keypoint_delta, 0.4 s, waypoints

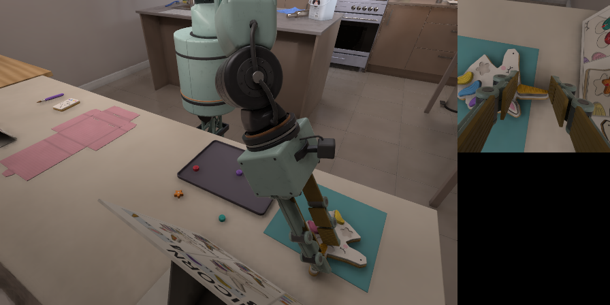R 177 427 251, 45 84 -30, -56 0 -83, 52. Camera 486, 0 62 78, 100 0 0

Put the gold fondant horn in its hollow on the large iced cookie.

R500513500497500496503500505
